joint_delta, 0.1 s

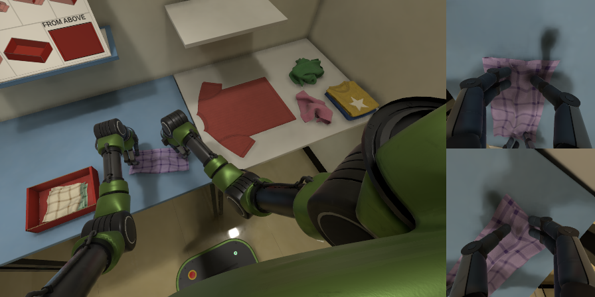R joints -19 20 76 6 -68 168, 586 -45 23, -17 -9 -98, -85 -48 20, 28, tips 0 -25 146, 12 21 146, -12 20 146. L joints -7 26 67 7 -66 165, 642 143 23, -19 7 -98, 92 -35 -21, 31, tips 0 25 146, 12 -23 146, -12 -23 146. Torso joints 653. Base. Camera 93 -27 842, 46 -21 -86, -41 -91 0

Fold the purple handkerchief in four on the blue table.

R506499499500496496502t500499501i500500500m500500500 L505504492499500496505t500504501i500501499m500500500 B500500500
